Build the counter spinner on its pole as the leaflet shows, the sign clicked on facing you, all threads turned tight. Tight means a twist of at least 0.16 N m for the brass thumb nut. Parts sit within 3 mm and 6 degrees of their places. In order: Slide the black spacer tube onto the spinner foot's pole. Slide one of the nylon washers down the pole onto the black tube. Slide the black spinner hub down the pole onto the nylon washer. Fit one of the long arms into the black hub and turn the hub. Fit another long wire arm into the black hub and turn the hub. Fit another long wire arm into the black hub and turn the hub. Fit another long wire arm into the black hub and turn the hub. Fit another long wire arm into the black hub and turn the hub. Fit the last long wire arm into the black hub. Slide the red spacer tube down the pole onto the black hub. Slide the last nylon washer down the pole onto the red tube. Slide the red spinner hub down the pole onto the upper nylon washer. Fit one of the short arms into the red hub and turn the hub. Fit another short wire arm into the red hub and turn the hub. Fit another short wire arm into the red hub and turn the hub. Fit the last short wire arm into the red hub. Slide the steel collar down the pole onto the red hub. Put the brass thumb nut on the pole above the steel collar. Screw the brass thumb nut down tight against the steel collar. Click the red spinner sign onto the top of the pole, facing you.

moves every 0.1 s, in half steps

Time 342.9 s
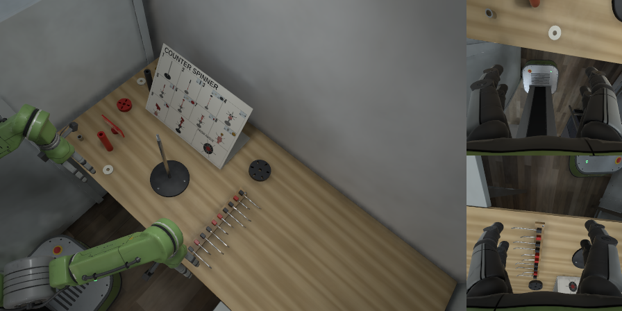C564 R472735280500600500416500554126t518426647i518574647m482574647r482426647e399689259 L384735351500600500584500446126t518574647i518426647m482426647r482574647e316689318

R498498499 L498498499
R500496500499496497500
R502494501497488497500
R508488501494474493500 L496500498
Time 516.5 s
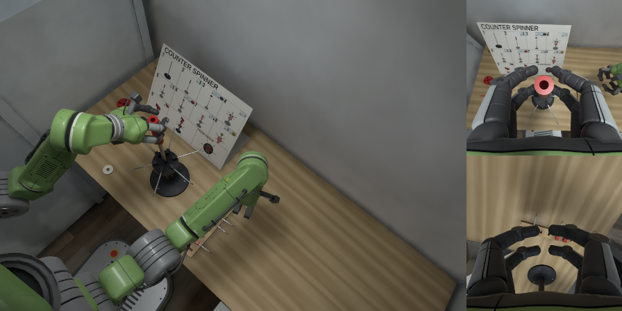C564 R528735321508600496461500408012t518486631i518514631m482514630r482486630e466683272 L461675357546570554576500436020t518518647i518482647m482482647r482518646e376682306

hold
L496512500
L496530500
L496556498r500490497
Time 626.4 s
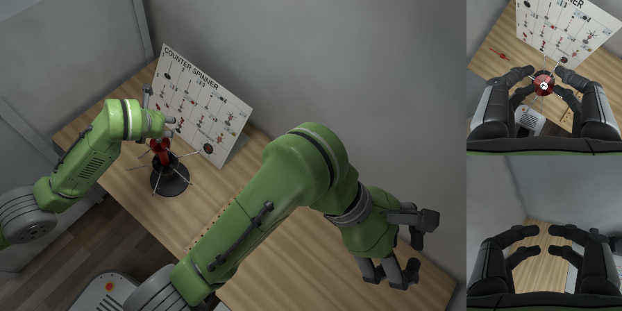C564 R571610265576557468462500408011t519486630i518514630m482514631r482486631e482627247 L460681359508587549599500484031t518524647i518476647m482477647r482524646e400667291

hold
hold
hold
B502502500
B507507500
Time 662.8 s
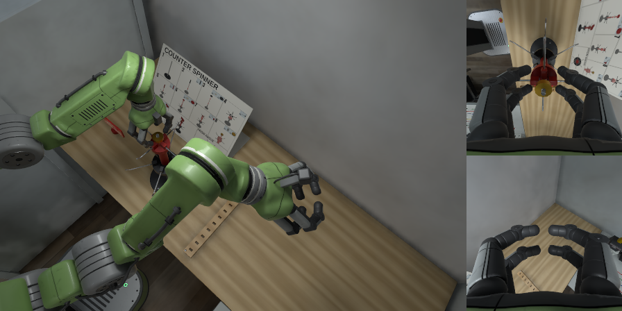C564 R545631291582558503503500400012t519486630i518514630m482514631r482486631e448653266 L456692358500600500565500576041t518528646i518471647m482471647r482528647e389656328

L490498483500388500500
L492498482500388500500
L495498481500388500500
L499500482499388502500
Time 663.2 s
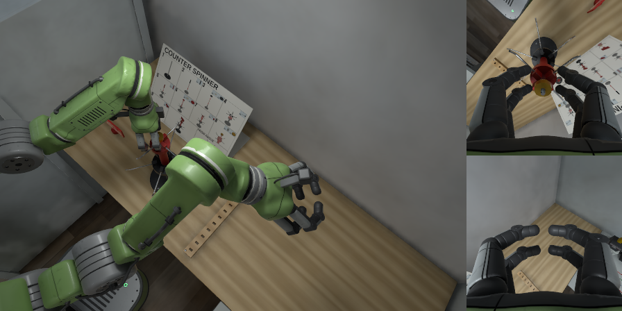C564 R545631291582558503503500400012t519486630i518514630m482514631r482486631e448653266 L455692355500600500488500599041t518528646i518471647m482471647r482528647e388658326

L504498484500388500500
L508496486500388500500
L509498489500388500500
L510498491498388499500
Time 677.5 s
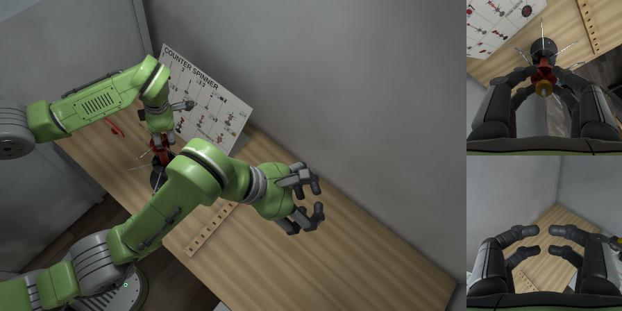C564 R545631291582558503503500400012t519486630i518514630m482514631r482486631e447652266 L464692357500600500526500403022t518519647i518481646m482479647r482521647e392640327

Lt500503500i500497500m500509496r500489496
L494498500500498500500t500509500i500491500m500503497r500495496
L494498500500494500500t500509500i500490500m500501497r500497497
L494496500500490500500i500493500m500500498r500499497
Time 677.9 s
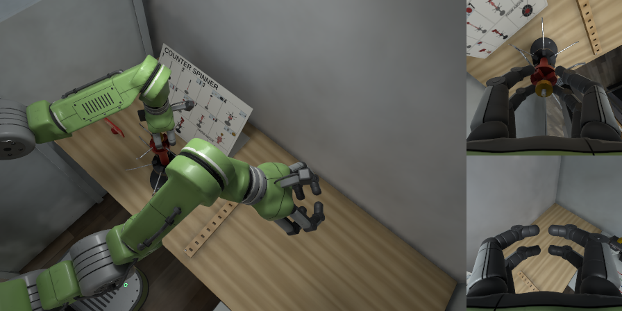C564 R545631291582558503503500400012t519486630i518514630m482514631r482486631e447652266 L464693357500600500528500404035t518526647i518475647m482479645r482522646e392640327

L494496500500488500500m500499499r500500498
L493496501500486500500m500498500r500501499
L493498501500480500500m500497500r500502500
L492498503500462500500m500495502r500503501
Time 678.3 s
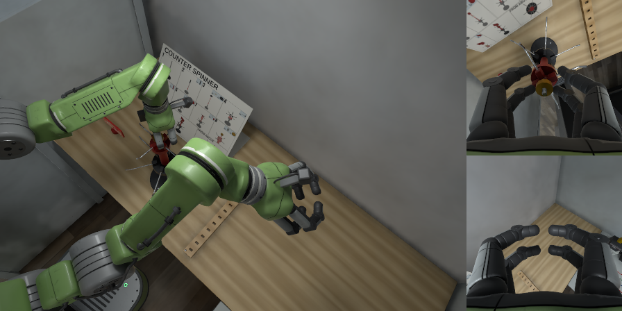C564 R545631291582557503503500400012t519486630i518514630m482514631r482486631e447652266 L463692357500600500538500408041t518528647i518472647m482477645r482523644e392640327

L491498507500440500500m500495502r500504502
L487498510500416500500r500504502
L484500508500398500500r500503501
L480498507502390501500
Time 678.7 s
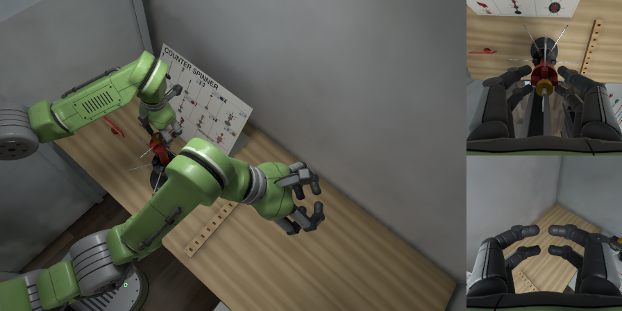C564 R545631291582558503503500400012t519486630i518514630m482514631r482486631e448652266 L462692359500600500583500444041t518529647i518472647m482472647r482527646e392644328

L479498504502388501500
L478498502500388500500
L477500497500388500500
L479498494500390500500
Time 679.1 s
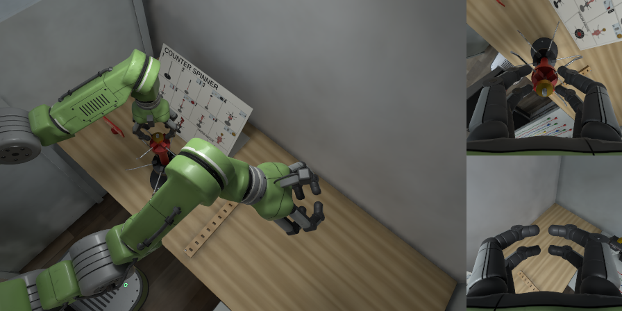C564 R545631291582558503503500400012t519486630i518514630m482514631r482486631e448652266 L458692360500600500597500523041t518529647i518472647m482472647r482528646e390651329

L480498490500390500500e494514498
L483498489500390500500
L484498487500388500500
L487500484499388502500
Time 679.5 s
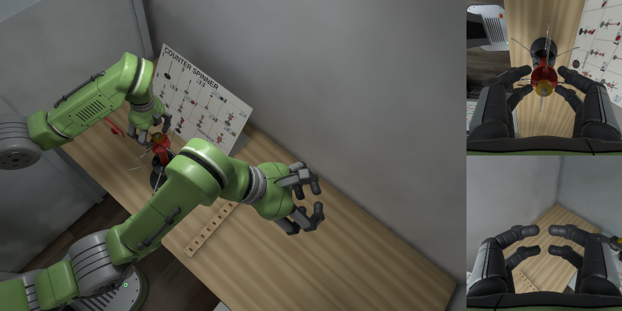C564 R545631291582558503503500400012t519486630i518514630m482514631r482486631e447652266 L455692358501600500559499581041t518529647i518472647m482472647r482528646e388655327

L492498484499388502500
L496498483500390500500
L499498482500390500500
L501498481498388499500
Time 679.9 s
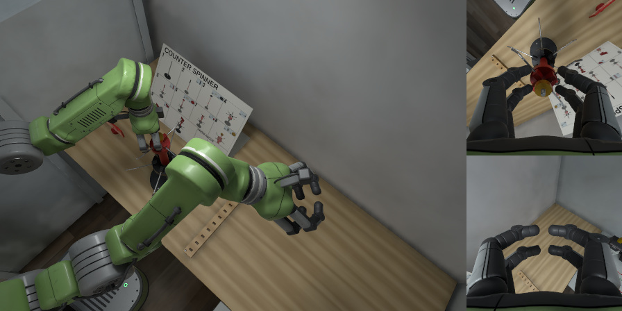C564 R545631291582558503503500400012t519486630i518514630m482514631r482486631e447652266 L455692354500600500471500596041t518529647i518472647m482472647r482528646e388658326

L502498484498388499500
L505498487500388500500
L509498489500390500500
L512498492500388500500
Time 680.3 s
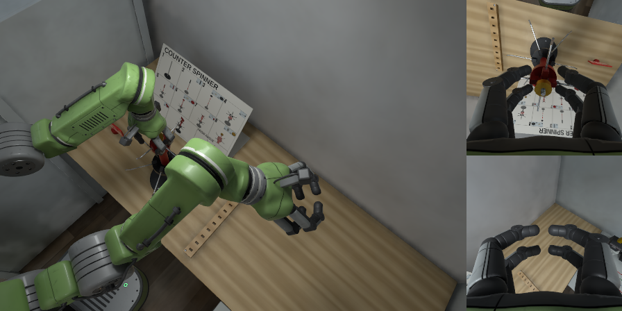C564 R545631291582557503503500400012t519486630i518514630m482514631r482486631e447652266 L457692351500600500410500544041t518529647i518472647m482472647r482528646e390658325

L512498496500388500500
L512496498500388500500
L510498502501388498500
L509498506501390498500
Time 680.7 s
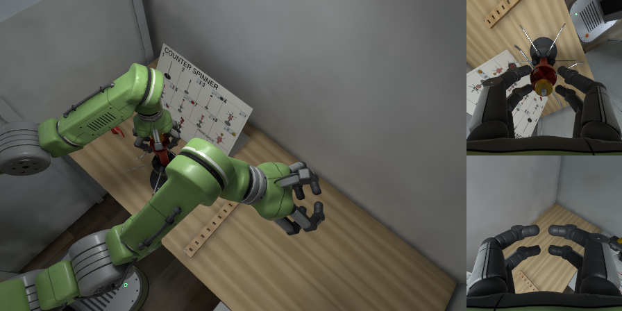C564 R545631291582558503503500400012t519486630i518514630m482514631r482486631e447652266 L460692351499600500404499473041t518529647i518472647m482472647r482528646e393657325

L508496507501396498500
L504496506501418498500
L498496504501444498500
L495498502500470500500
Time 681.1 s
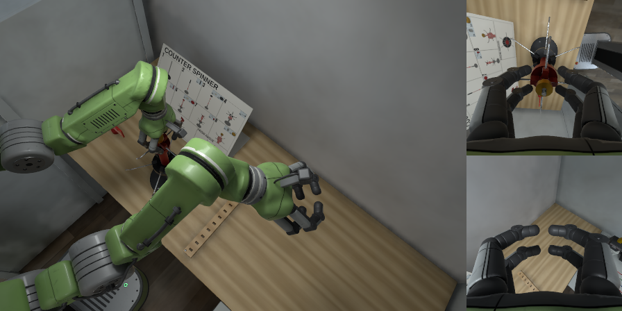C564 R545631291582557503503500400012t519486630i518514630m482514631r482486631e447652266 L463693353500600500444500417041t518529647i518472647m482472647r482528646e395656326

hold
hold
L494498498
Le494486500
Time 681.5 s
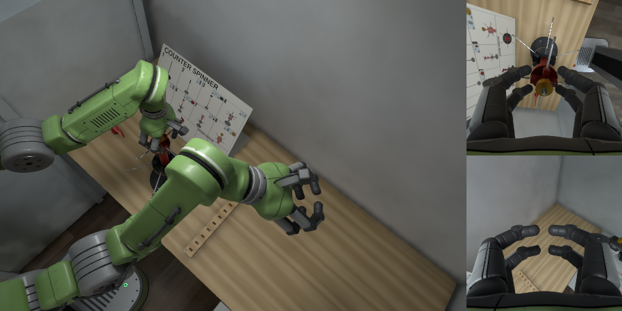C564 R545631291582558503503500400012t519486630i518514630m482514631r482486631e447652266 L463692353499600500448500414041t518529647i518472647m482472647r482528646e395656326

hold
Lt500497500i500503500m500503500r500498500
L493498497501502498500t500495500i500505500m500505500r500496500
L493496497501506498500t500495500
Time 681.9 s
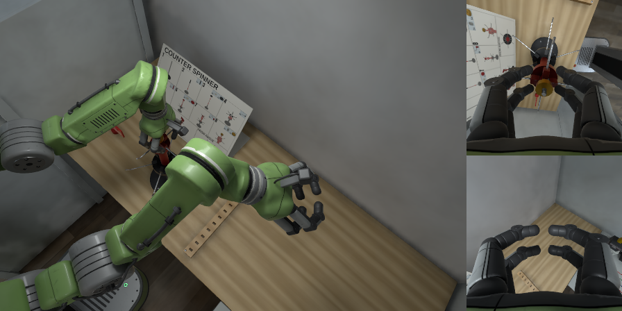C564 R545631291582558503503500400012t519486630i518514630m482514631r482486631e447652266 L463693353500600500448500415036t518526647i518474647m482474647r482527646e395656326

L493496495500510500500t500495500i500505500m500505500r500496500
L493496495500514500500t500495500i500505500m500505500r500496500
L493498495500522500500r500496500
L491498494500532500500i500503500m500500499r500496500
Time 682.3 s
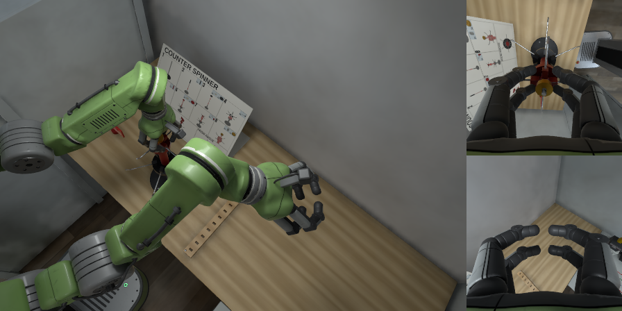C564 R545631291582558503503500400012t519486630i518514630m482514631r482486631e447652266 L463692353500600500436500423024t518520647i518480647m482478647r482523647e395656326

L486498492500558500500t500496498i500505498m500507497r500494498
L482498491500586500500t500492497i500512496m500514495r500487496
L480498492500606500500t500490496i500515494m500519494r500483494
L477498493500614500500t500492497m500518494
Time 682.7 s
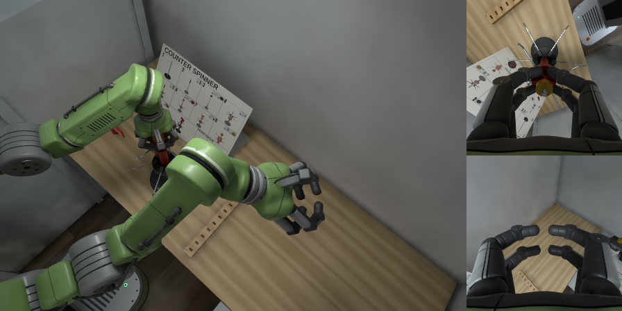C564 R545631291582558503503500400012t519486630i518514630m482514631r482486631e447652266 L460693351500600500403500477003t518511643i518492642m482480646r482521646e393658325

L476498496500616500500t500506503i500491504m500501501r500498501
L476498501499616502500t500509504i500487505
L477498504499618502500m500502501r500498501
L480498507500618500500m500504500r500497500
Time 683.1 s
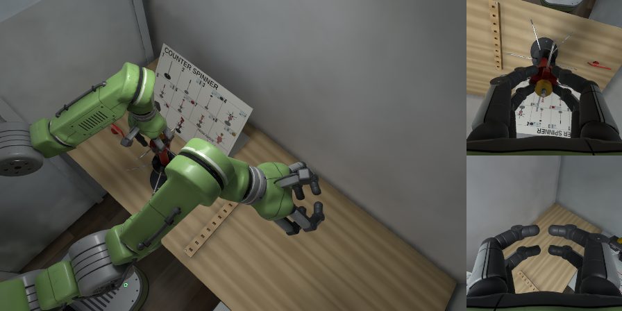C564 R545631291582558503503500400012t519486630i518514630m482514631r482486631e447652266 L457692351500600500413500550019t518518647i518483646m482478647r482521647e389657324

L482498512500618500500
L485498515500616500500m500505499r500496499
L489498515500616500500m500506498r500495499
L493500517502618501500
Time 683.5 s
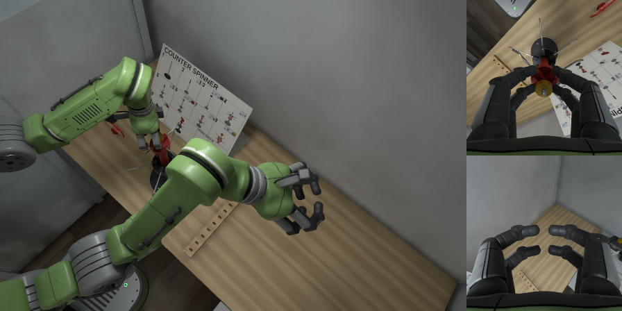C564 R545631291582558503503500400012t519486630i518514630m482514631r482486631e447652266 L455692355500600500492500600022t518519647i518481646m482478648r482521648e386654325

L498498516502618501500m500507498r500494499
L500498515500616500500r500494498
L503498514500616500500m500507498
L508498512500616500500m500507498r500493498
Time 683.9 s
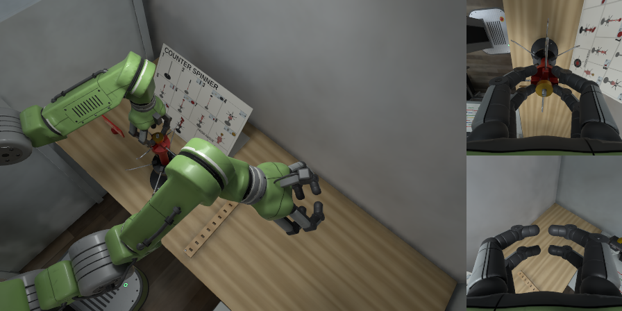C564 R545631291582557503503500400012t519486630i518514630m482514631r482486631e447652266 L456693358499600500570501571022t518519647i518481646m482479647r482522647e387648327

L510498508501618498500m500508498r500492498
L510498506501618498500m500508497
Re502498501 L513498501501618498500r500491497e515488506
L514498497500616500500m500508497e516492504
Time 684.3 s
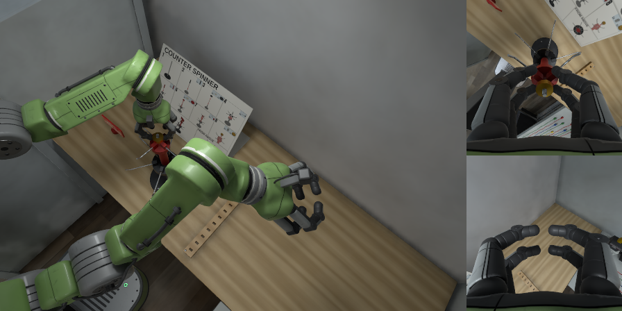C564 R545631291582558503503500400012t519486630i518514630m482514631r482486631e447652266 L459693360500600500600500492022t518519647i518481646m482480647r482522647e389642328

Re502496501 L513498495500618500500r500490497e516494502
L511498489500618500500r500490497e512492498
L508498486501616498500r500489497e508494497
Re502496501 L504498484499612497500m500509497e510502497
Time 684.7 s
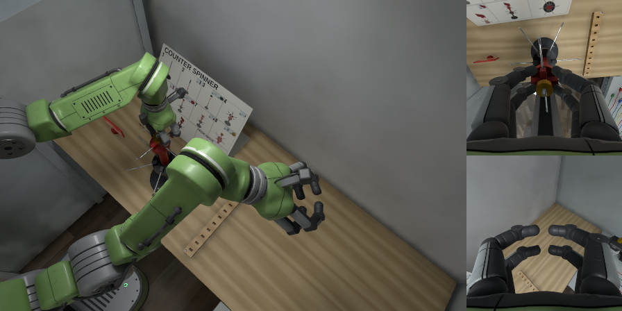C564 R545631291582558503503500400012t519486630i518514630m482514631r482486631e447652266 L463693358500600500560500420022t518519647i518481646m482480647r482522647e392640328

L502498486500590500500r500488496e506502496
L498498488500562500500e505498498
L496496494500532500500r500488496
Lm500510497r500487496
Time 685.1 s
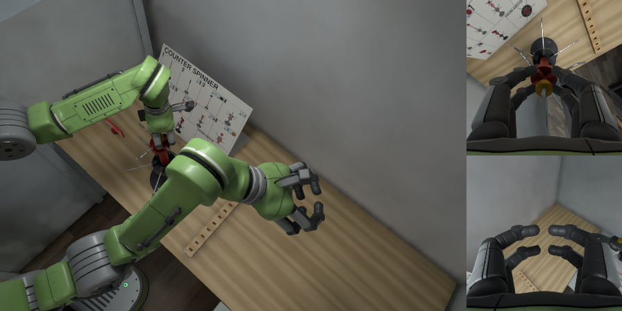C564 R545631291582558503503500400012t519486630i518514630m482514631r482486631e446651265 L464693356500600500524500403022t518519647i518481646m482479647r482521647e392640327

hold
Lm500511497
Lt500503500i500497500m500508497r500489496
L494498500500498500500t500509500i500492500m500502497r500496497
L494498500500494500500i500491500m500499497r500498497
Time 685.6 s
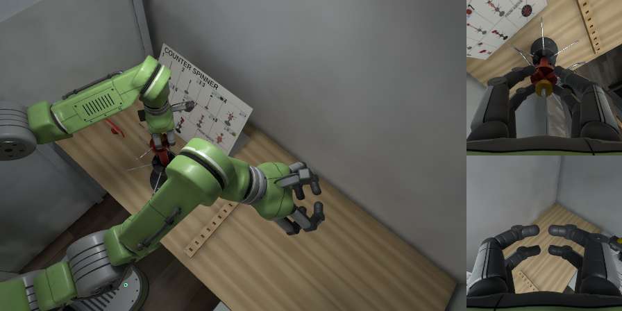C564 R545631291582558503503500400012t519486630i518514630m482514631r482486631e446651265 L464693356500600500525500403028t518522647i518478646m482479646r482521647e392641327

L494496500500490500500t500507500m500498498r500499497
L493496501500488500500m500497499r500500498
L493496501500486500500m500497500r500502499
L493498501500480500500m500495501r500502500
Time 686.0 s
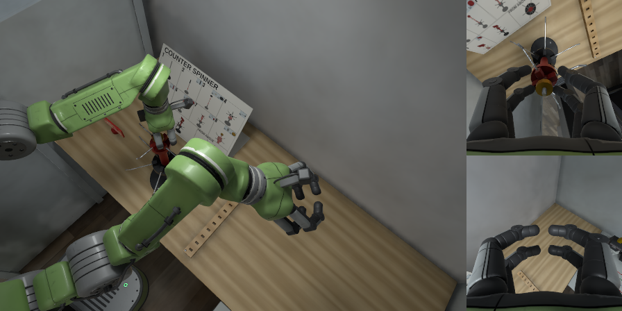C564 R545631291582558503503500400012t519486630i518514630m482514631r482486631e446651265 L463692357500600500535500406041t518529647i518472646m482476645r482523644e392641327

L492500503500460500500m500496502r500503501
L491500507500438500500r500504502
Re509506504 L488498508501414498500m500498501r500504502e502504505
L484498508501398498500
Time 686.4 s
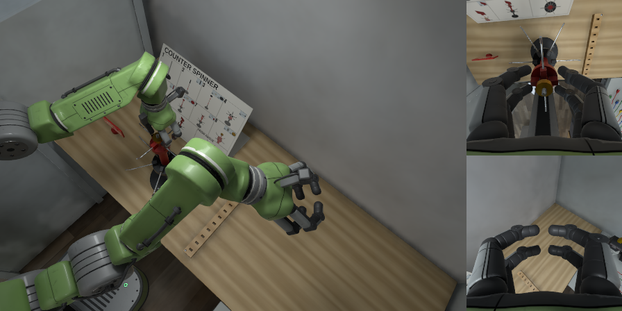C564 R545631291582557503503500400012t519486630i518514630m482514631r482486631e447652266 L462693359500600500577500436041t518529647i518472646m482472646r482527646e392643328

L480498507500390500500r500502501
L478498506500388500500
L478498502500388500500
L477500497500388500500
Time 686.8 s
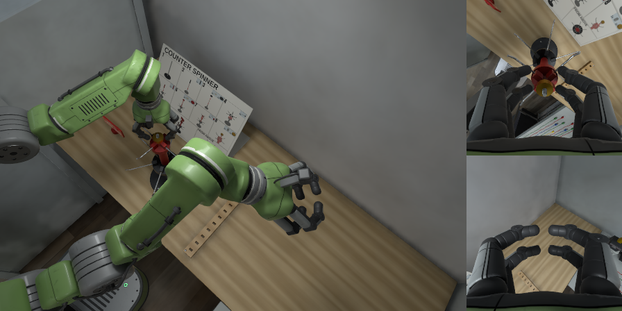C564 R545631291582557503503500400012t519486630i518514630m482514631r482486631e447652266 L459692360501600500600499502041t518529647i518472646m482472646r482528647e390648328

L479500494499388502500
L480498492499388502500
Re502502501 L483498489500388500500e493504495
L485500485500388500500
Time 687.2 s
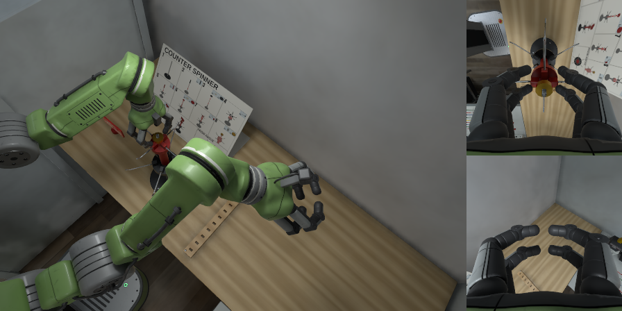C564 R545631291582558503503500400012t519486630i518514630m482514631r482486631e447652266 L456693358500600500566500575041t518529647i518472646m482472646r482528647e388653328

L488498482500388500500
L490500481499388502500
L496496483500388500500
L498498484500388500500
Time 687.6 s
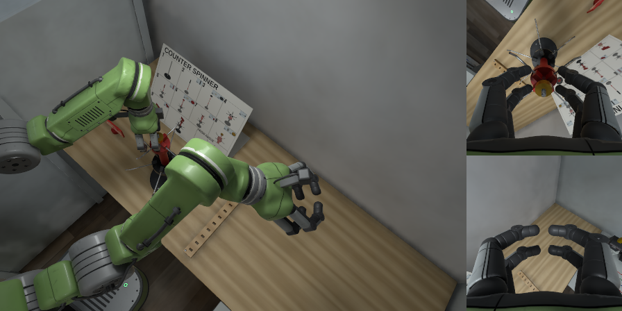C564 R545631291582557503503500400012t519486630i518514630m482514631r482486631e447652266 L454692355500600501489499599041t518529647i518472646m482472646r482528647e388657326

L502500484498388499500
L504498484498388499500
L506498485500388500500
L509496489500388500500
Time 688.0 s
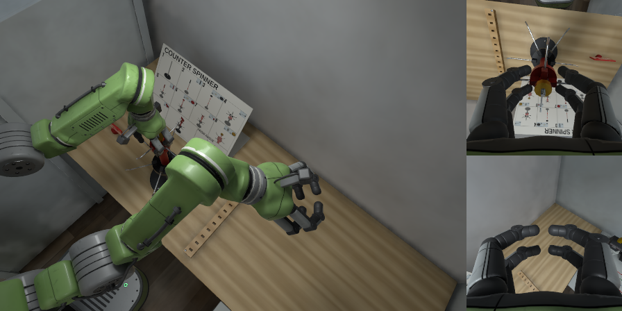C564 R545631291582558503503500400012t519486630i518514630m482514631r482486631e447652266 L457693352500600500414500551041t518529647i518472646m482472646r482528647e389658325

L512498492500388500500
L512498496500388500500
L511498500500388500500
L512496503501388498500
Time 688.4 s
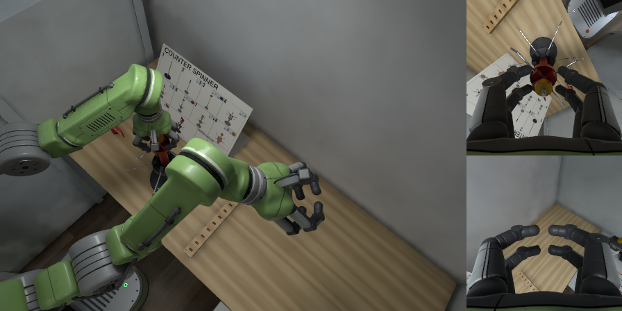C564 R545631291582557503503500400012t519486630i518514630m482514631r482486631e447652266 L460693351499600500404499472041t518529647i518472646m482472646r482528647e393658325

L509496504501388498500
L506496507501394498500
L501498507501418498500
L500496504501446498500
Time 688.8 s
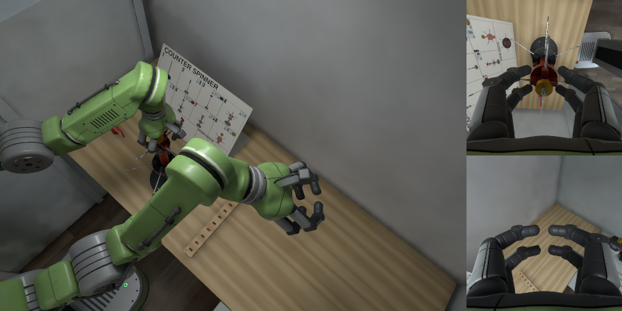C564 R545631291582557503503500400012t519486630i518514630m482514631r482486631e447652266 L463693353499600500439500421041t518529647i518472646m482472646r482528647e395656326

L497498501501474498500
hold
L494498500
L494496500500500500500
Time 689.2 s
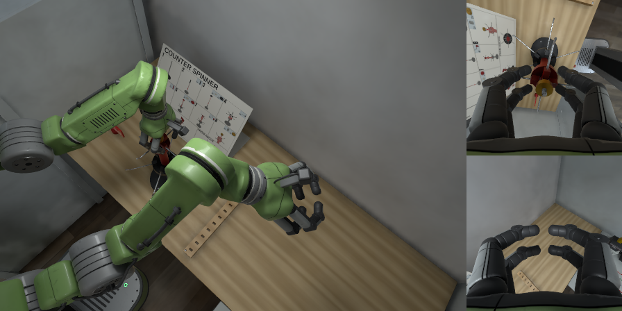C564 R545631291582558503503500400012t519486630i518514630m482514631r482486631e447652266 L463693353500600500449500414041t518529647i518472646m482472646r482528647e395656326

hold
Lt500497500i500502500m500502500r500497500
L493498497500502500500t500494500i500505500m500505500r500494500
L493498495500506500500
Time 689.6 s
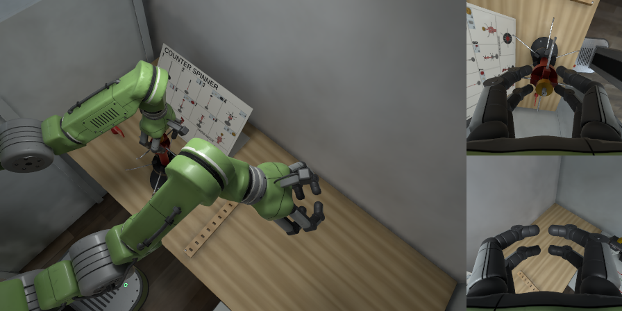C564 R545631291582558503503500400012t519486630i518514630m482514631r482486631e447652266 L463693353500600500449500414037t518526647i518473646m482473646r482526647e395656326

L493496495500510500500t500494500i500505500m500504500r500494500
L493496495500514500500t500495500i500505500m500504500r500495500
L493498497500518500500i500505500m500504500
L491498496500524500500t500499499i500501500m500501500r500497499
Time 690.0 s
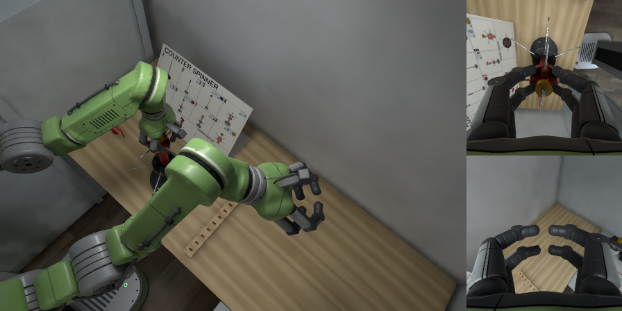C564 R545631291582558503503500400012t519486630i518514630m482514631r482486631e447652266 L463693353500600500439500421024t518519647i518480646m482477647r482522647e395656326

L488498493500548500500t500496498i500505498m500506498r500492497
L486498492500574500500t500499500i500501500m500504500r500497499
L481498492500594500500m500505500r500496499
L480498492500604500500t500502501
